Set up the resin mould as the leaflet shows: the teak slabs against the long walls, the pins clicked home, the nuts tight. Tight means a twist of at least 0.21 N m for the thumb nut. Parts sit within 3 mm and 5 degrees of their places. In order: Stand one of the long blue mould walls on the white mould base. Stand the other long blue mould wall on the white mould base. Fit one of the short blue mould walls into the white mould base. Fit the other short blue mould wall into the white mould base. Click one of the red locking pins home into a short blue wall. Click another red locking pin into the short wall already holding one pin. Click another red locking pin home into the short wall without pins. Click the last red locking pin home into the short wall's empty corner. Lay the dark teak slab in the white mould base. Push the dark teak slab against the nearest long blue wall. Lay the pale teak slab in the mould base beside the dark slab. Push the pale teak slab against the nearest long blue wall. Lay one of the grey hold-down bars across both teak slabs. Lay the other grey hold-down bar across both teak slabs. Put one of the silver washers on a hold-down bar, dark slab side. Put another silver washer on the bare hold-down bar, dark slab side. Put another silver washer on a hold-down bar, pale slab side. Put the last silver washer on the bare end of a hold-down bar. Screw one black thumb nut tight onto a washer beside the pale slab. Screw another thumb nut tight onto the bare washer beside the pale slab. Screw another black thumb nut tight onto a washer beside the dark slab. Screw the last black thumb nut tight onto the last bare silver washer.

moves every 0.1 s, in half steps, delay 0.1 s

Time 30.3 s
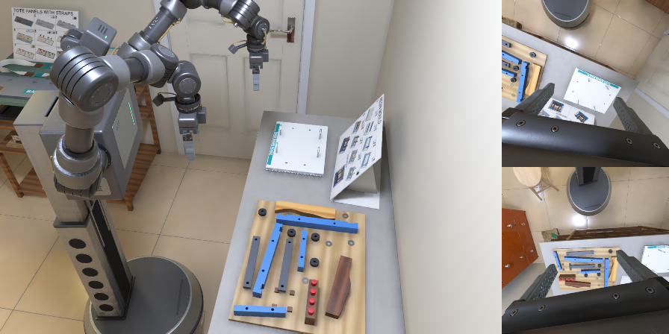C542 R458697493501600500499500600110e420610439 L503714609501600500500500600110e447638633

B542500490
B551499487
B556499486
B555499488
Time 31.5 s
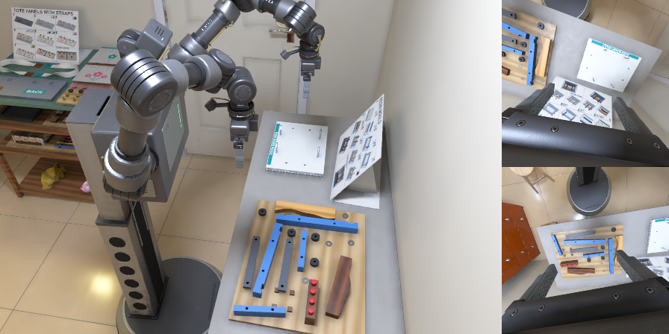C542 R491697483500600500511500599110e447610433 L549715593500600500511500599110e495638622

R505502494 B500500449
R502502494 B500500441
L497498497 B500500433
L494496498 B500500428
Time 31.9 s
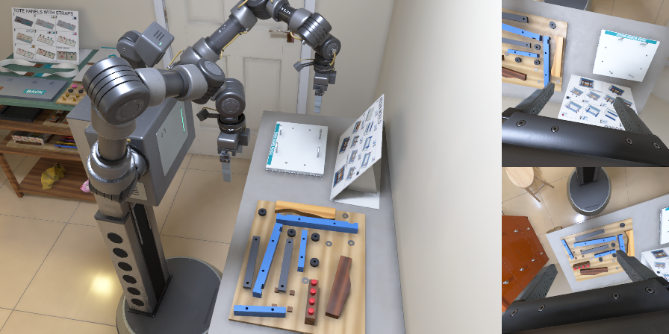C542 R484697467500600500527500596110e430610427 L560715566500600500528500596110e511638605

R496498499 B500500424
B500500420
B500500419
B500500420
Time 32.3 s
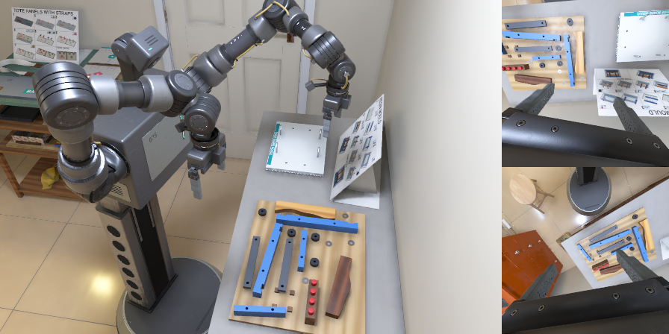C542 R468697451500600500549500587110e407610424 L566715529500600500549500587110e527638578

B500500423
B500500427
B500500433
B500500440
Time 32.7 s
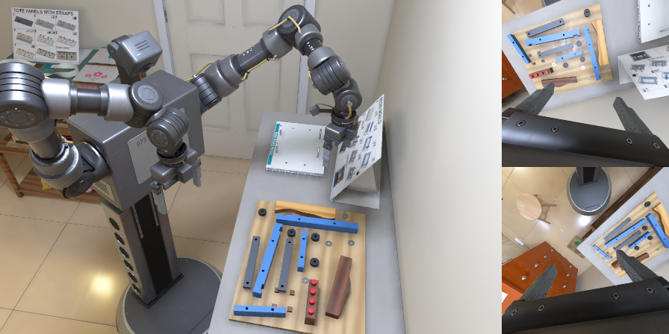C542 R451697439500600500567500574110e385610426 L562715494500600500567500574110e536638550

B500500449
B500500458
L500500503 B500500469
B500500480
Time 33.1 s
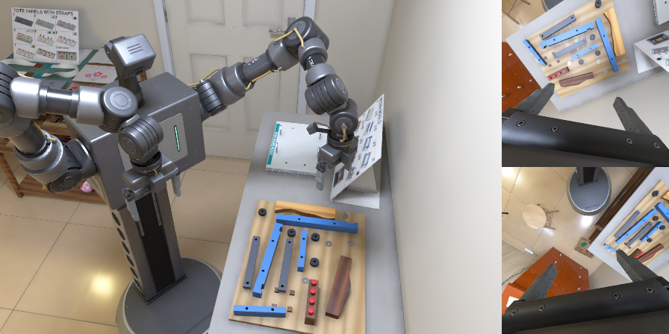C542 R439697433500600500576500565110e373610429 L557715473500600500576500565110e538638533

R503500503 L502500504 B500500492
L503500505
hold
hold
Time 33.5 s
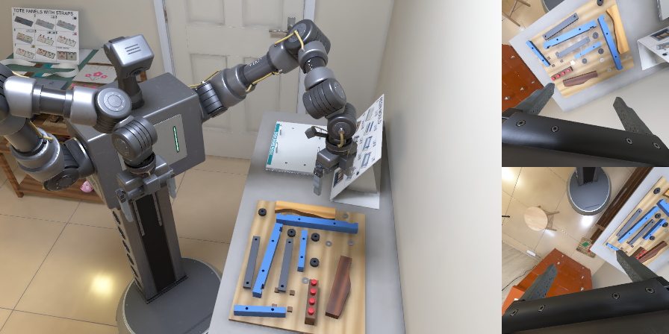C542 R438697433500600500577500564110e372610430 L557715472500600500577500564110e538638532

hold
hold
hold
hold
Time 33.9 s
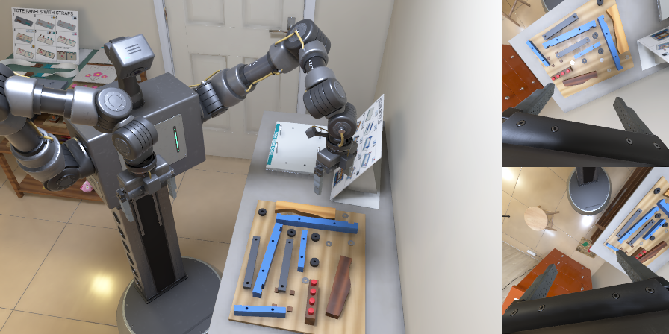C542 R438697433500600500577500564110e372610430 L557715472500600500577500564110e538638532

hold
L493514502500504500500
L482532503500512500460
L465562504500522500460
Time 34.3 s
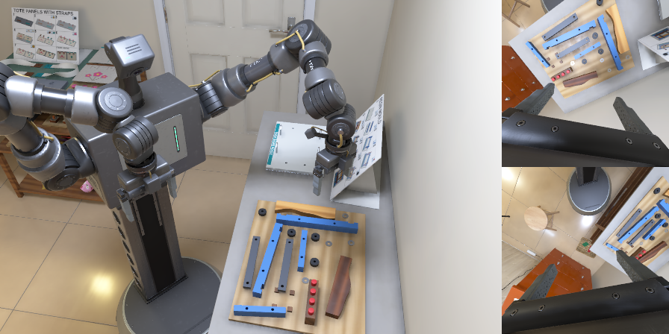C542 R438697433500600500577500564110e372610430 L555718472500600500579500561110e540639533

L451588505500532500460
L441608507500538500460
L437614508500542500462e538564490
L434620509499542502500e534568479
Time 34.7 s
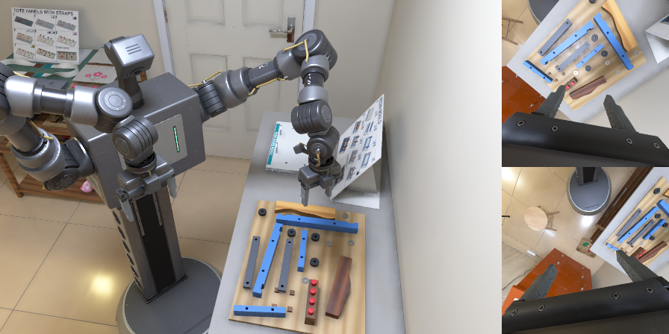C542 R438697433500600500577500564110e372610430 L543739474501600500592499539067e546649532

L432620507499542502500e533580471
L432618507499542502500e526582461
L431620509500544500500
L432620507500544500500
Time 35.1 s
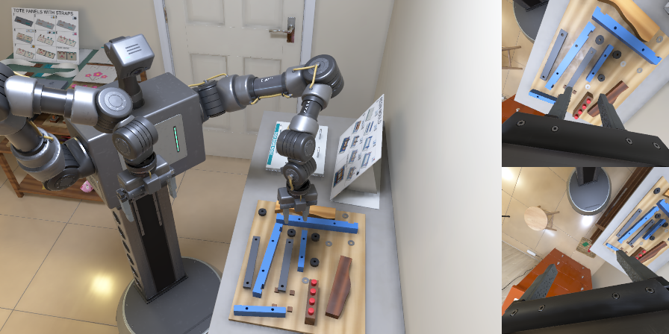C542 R438697433500600500577500564110e372610430 L528768475500600500600500504048e552666524

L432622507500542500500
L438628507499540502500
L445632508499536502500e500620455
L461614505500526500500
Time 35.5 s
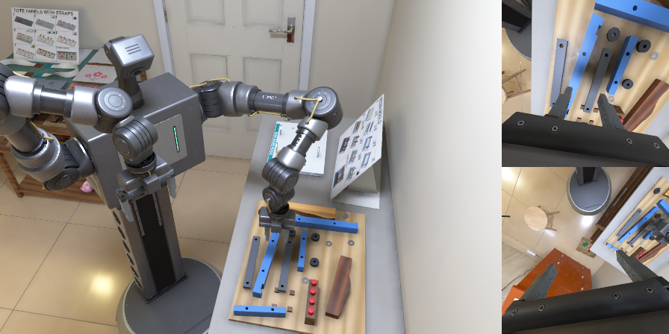C542 R438697433500600500577500564110e372610430 L516791476500600500598500479048e552687512

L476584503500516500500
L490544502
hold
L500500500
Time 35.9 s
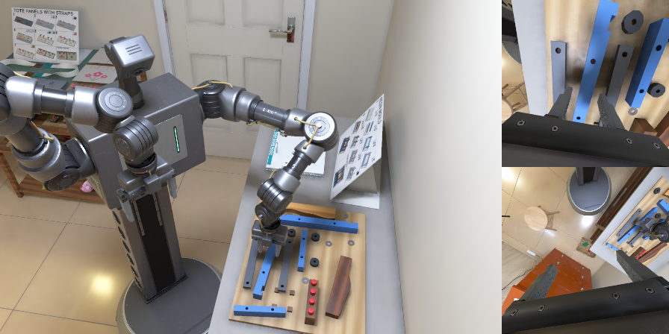C542 R438697433500600500577500564110e372610430 L513803477500600500596500472048e551697508

hold
hold
L502504486500500500494
L504508471
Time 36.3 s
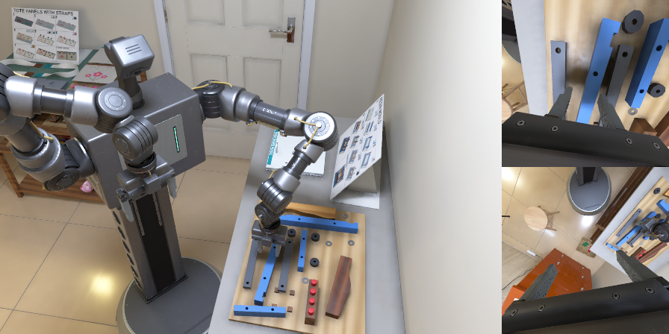C542 R438697433500600500577500564110e372610430 L513803476500600500596500472045e550697508

L505514464
L505520467
L501530480
L501536493
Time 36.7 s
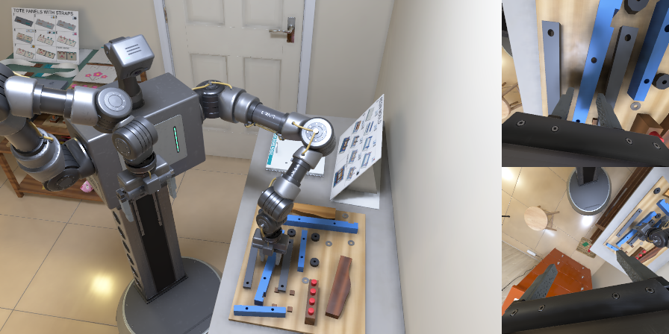C542 R438697433500600500577500564110e372610430 L514807470500600501596500472042e548701504

L500532500
L502522501
hold
hold
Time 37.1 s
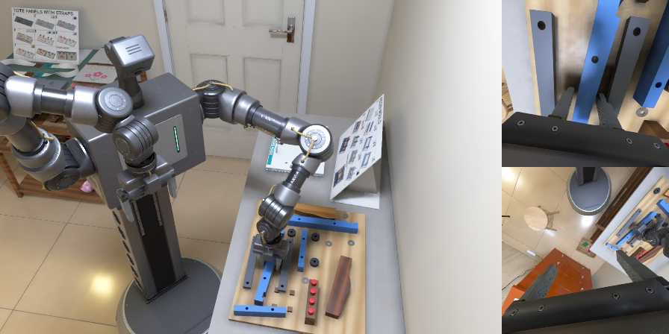C542 R438697433500600500577500564110e372610430 L514813470500600501596500472042e548705504

hold
L498500499498500499474
hold
hold
hold
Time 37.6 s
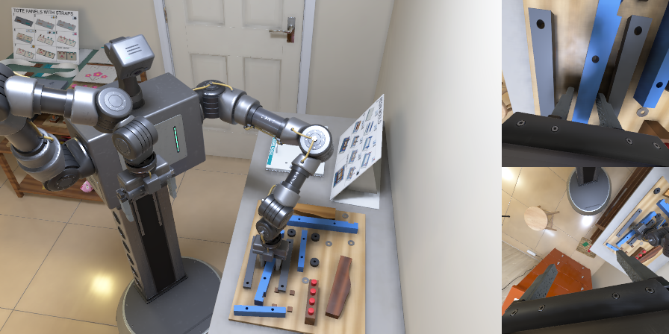C542 R438697433500600500577500564110e372610430 L514813470501600500596499472034e548705504

hold
hold
L500492500
L500480500e503478500
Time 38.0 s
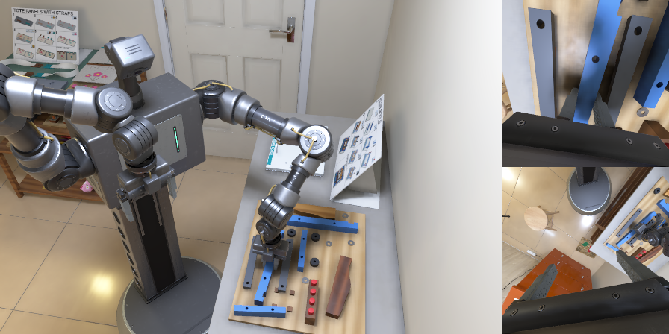C542 R438697433500600500577500564110e372610430 L514812470501600500596499472028e548705504

L500458500e506464505
Re501498498 L500432500e506446508
Re500500500 L500418500e506436508
L499422502502500501500e503438508
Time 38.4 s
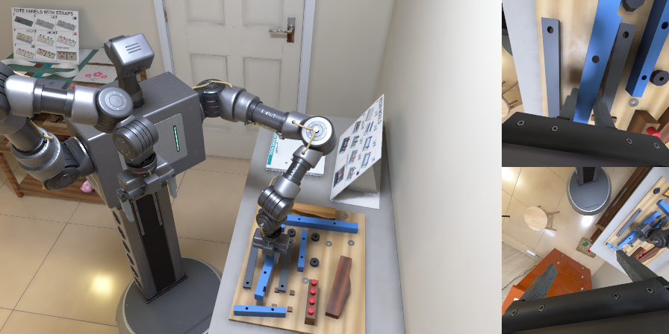C542 R438697433500600500577500564110e372610430 L514800470501600500596499472028e549695505

L500438500
L500466500
L502488501
L500496500
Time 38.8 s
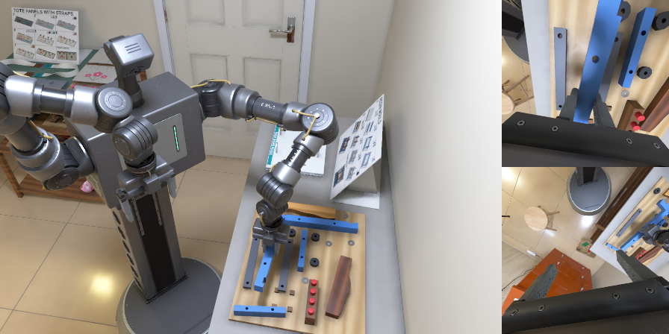C542 R438697433500600500577500564110e372610430 L514792470500600500596500472028e549688506

hold
hold
hold
L511498515
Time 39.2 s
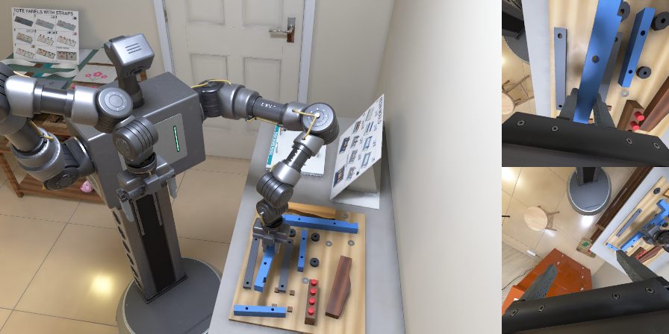C542 R438697433500600500577500564110e372610430 L514792470500600500596500472028e549688506

L528498532
L551498560500498500500
L569500585
L581500605500498500500e546514636
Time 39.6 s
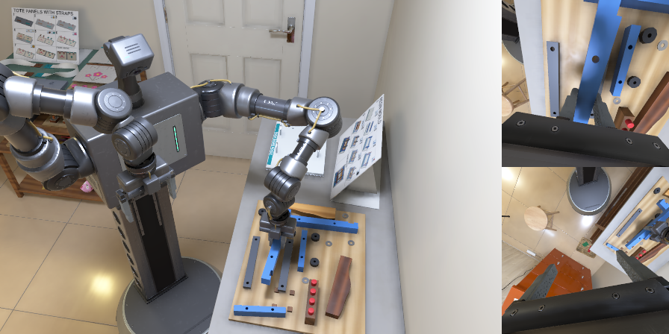C542 R438697433500600500577500564110e372610429 L524792481500600500596500473028e556688520

L581498614500498500500
L575498618500496500500
L567498617e512522659
L560498619e498524655
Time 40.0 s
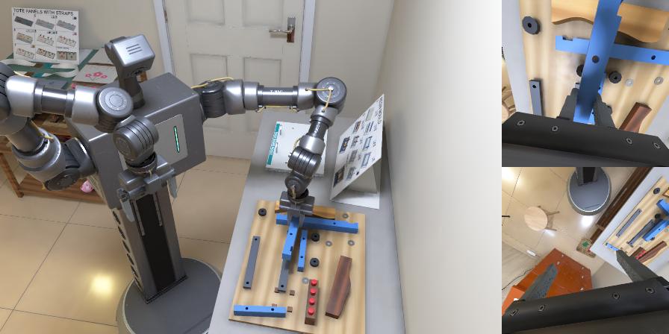C542 R438697433500600500577500564110e372610430 L541792508499600500597500475028e561692553

L556498621501498498500e484514648
L548498619501496498500e474508642
L541500621e464514636
L534498622e450514637
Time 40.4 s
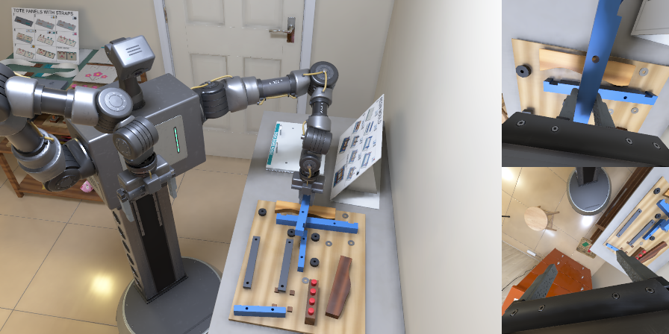C542 R438697433500600500577500564110e371610430 L550792530500600500597500476028e556695584

L525500623500498500500
L517500624500496500500
L511500624
L506498624e415518609
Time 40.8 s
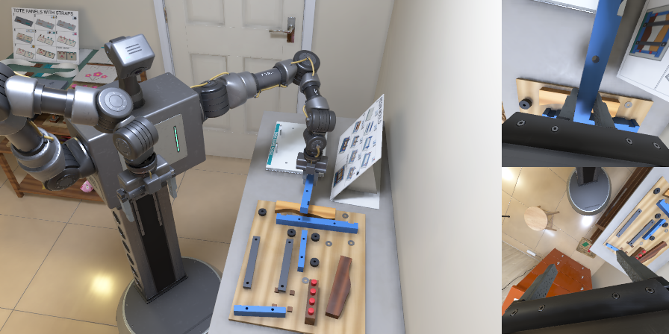C542 R438697433500600500577500564110e372610430 L554792556500600499597500478028e541700611

L497498625501496498500e414498595
L490498627e413480584
L484498627
L477498629500498500500
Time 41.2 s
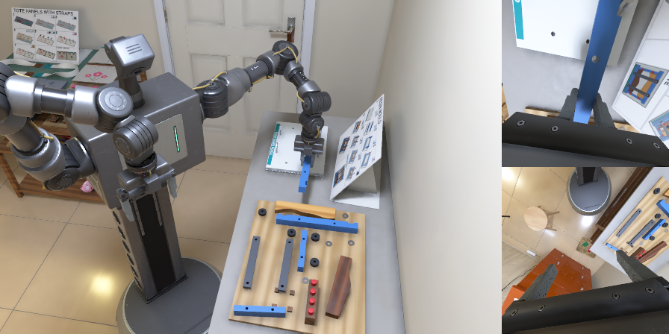C542 R438697433500600500577500564110e372610430 L552792583500600500598500479028e522698629

L470498628500496500500
L462498632e396486555
L455500631e397490545
L449504628501496498500e398490538
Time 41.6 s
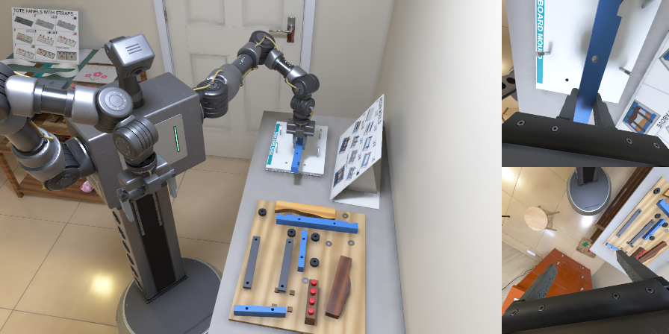C542 R438697433500600500577500564110e372610430 L545792610500600499598500481028e500695641

L446506626e406488529
L449504607e422490519
L458500578
L475498544502498501500
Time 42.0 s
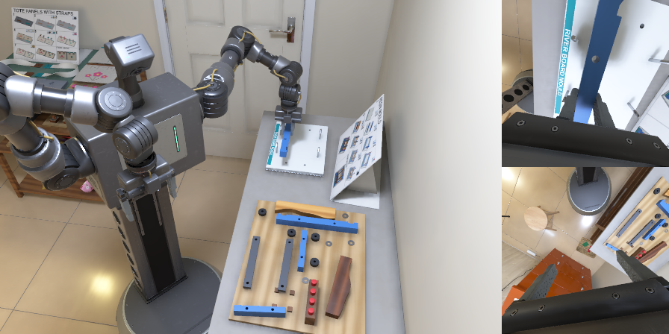C542 R438697434500600500577500564110e372610430 L535793632501600500598499482028e484693645

L490498518
L499498504
hold
hold
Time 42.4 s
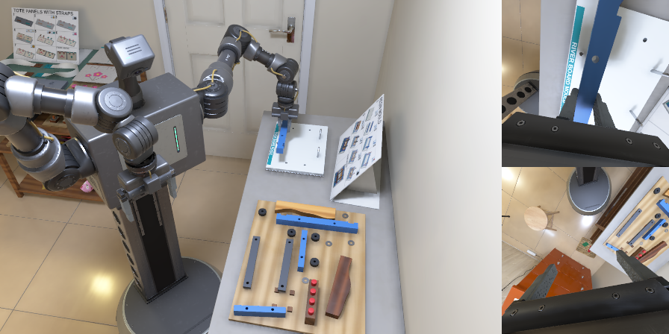C542 R439697433500600500577500564110e372610430 L533793635500600500599500483028e482692646

hold
hold
hold
L500498497
hold
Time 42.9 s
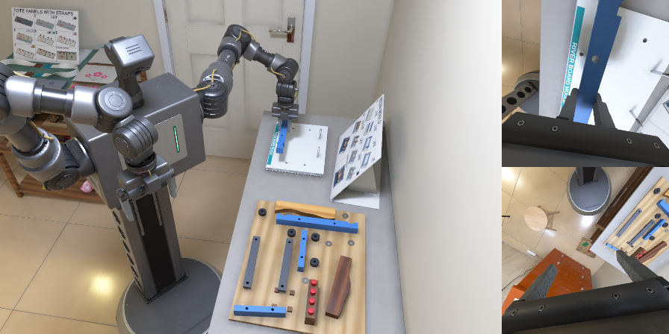C542 R438697433500600500577500564110e372610430 L533793635500600500599500483028e482692646

hold
hold
L492502501
L485506502
L476508506
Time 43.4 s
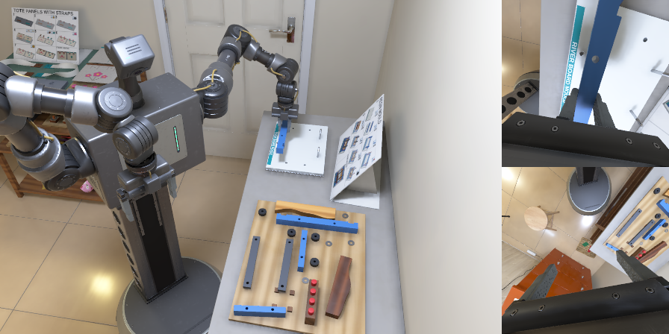C542 R438697433500600500577500564110e372610430 L532794635500600500599500483028e481692646

L473508506
L480508504
L492508501
L498508499
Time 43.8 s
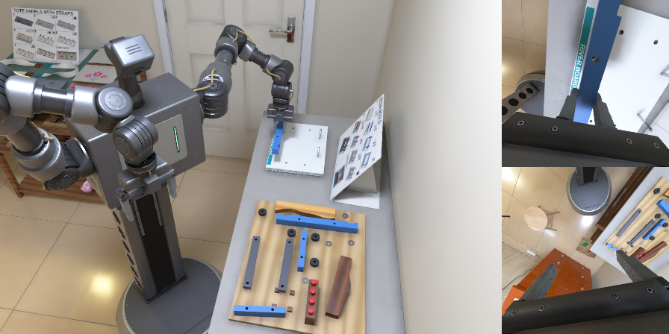C542 R438697433500600500577500564110e372610430 L528796636500600500599500483028e478693646

L501510498
hold
L500502500
hold
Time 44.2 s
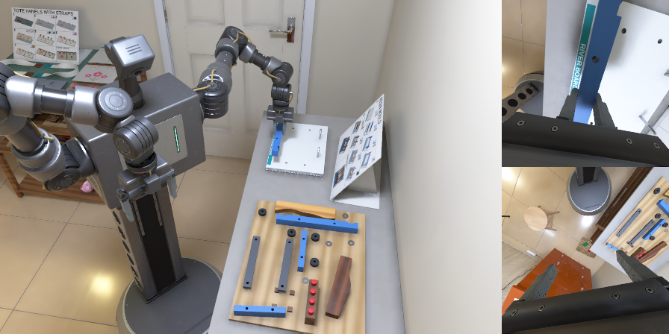C542 R438697433500600500577500564110e372610430 L528798636500600500599500483028e479694646

hold
hold
L500506500
L500514500
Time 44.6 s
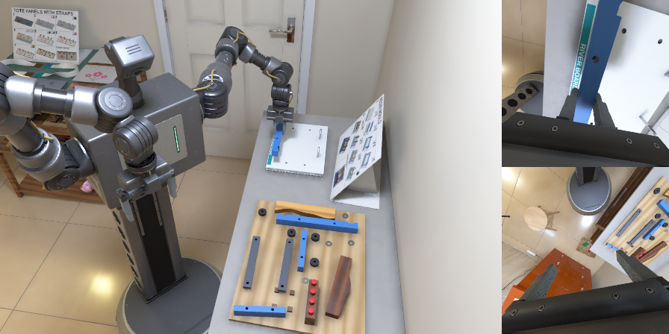C542 R438697433500600500577500564110e372610430 L528798636500600500599500483028e479695646

L498518499
L498518499
L500514500
L500510500
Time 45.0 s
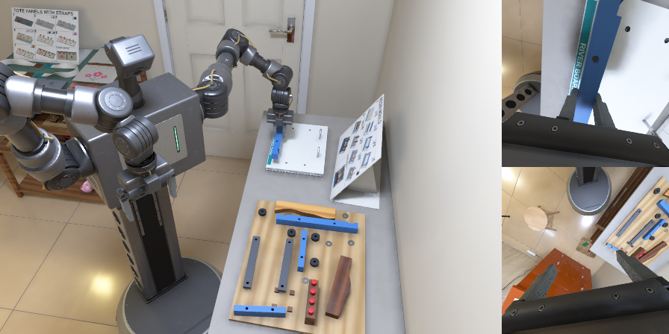C542 R438697433500600500577500564110e372610430 L528802636500600500599500483028e480697646

L498506499
L498502499
hold
hold
L499508502
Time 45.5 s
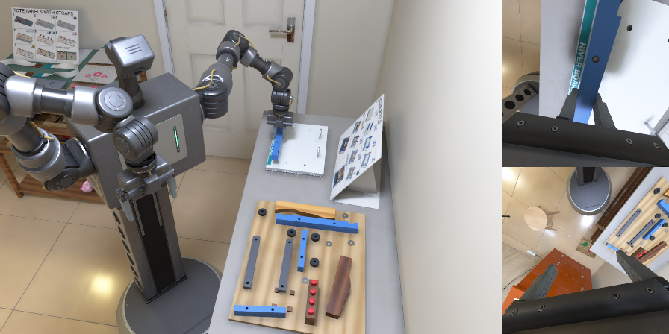C542 R438697433500600500577500564110e372610430 L528804636500600500599500483028e480698646

L497520500e497522500
Re501498498 L498530499
L497530500
L499522502500500500500
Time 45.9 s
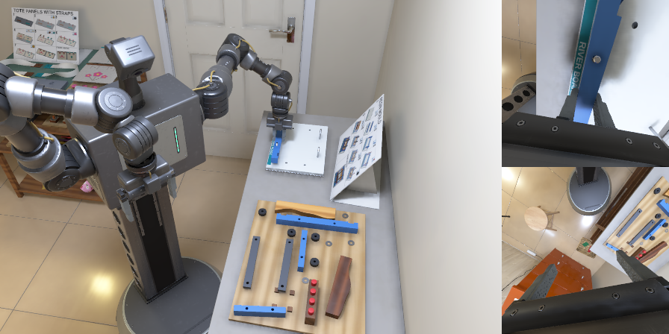C542 R438697433500600500577500564110e372610430 L528809636500600500598500483028e480702646

L498514499500500500510
hold
hold
hold
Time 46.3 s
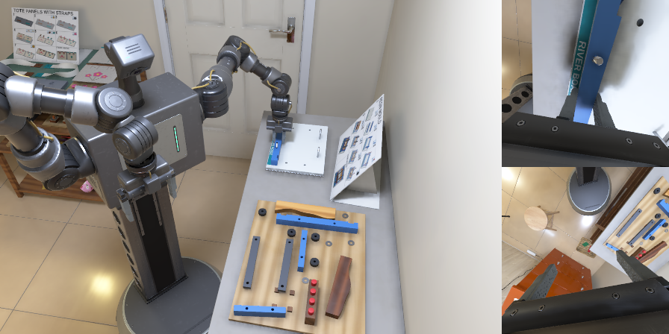C542 R438697433500600500577500564110e372610430 L528811636500600500598500482028e481703646

hold
hold
hold
L500488500
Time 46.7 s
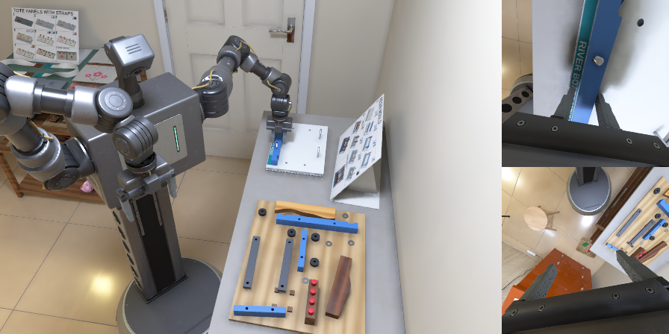C542 R438697433500600500577500564110e372610430 L528811636500600500598500483038e481703646

L500472500
L500448500
L501432496500502500500e486458504
L507432480500508500500
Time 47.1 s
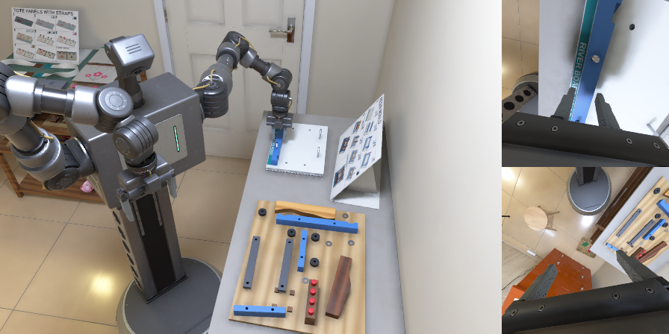C542 R438697433500600500577500564110e372610430 L528801636500600500598500482038e479697646

L518446458500516500506
L535468424500530500500
L545488396499540502500
L550500379499546502500e595512477
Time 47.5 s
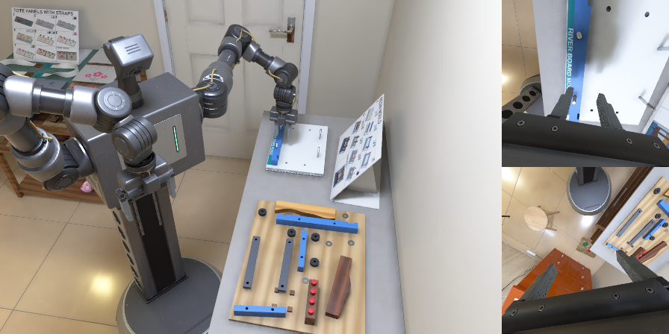C542 R438697433500600500577500564110e372610430 L534793621500600500593500463044e488692645

L548500372500548500500e601518469
L544500371500548500500e608518459
L541498368500550500500
L538498368500550500500
